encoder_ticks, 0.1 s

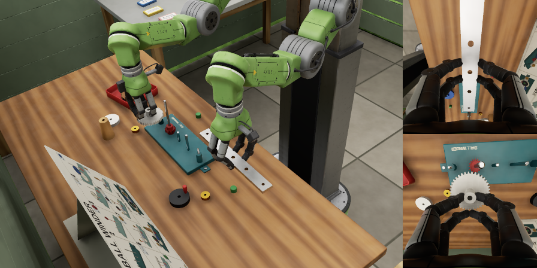R joints -16 13 39 59 123 144 49, 550 -62 975, -1 0 -100, 1 100 0, 15, tips 18 -15 146, 18 16 146, -18 4 143, -18 -7 143. L joints 14 -12 64 67 74 -164 -120, 477 293 1015, 0 0 -100, 100 0 0, 23, tips 19 20 146, 18 -20 146, -18 -19 146, -18 20 146. Torso joints 809. Base. Camera 903 921 1780, -36 -65 -67, -83 56 -10
1865,2192,2492,2719,3443,3692,2608,15,18,-15,146,18,16,146,-18,4,143,-18,-7,143,2203,1909,2776,2806,2891,186,687,23,19,20,146,18,-20,146,-18,-19,146,-18,20,146,809,0,0,2048

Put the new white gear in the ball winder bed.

1797,2236,2447,2716,3459,3669,2688,0,18,-1,141,18,-5,137,-18,-5,138,-18,3,138,2203,1907,2779,2804,2893,185,688,8,19,-5,134,19,17,127,-17,17,126,-19,-16,126,809,0,0,2048
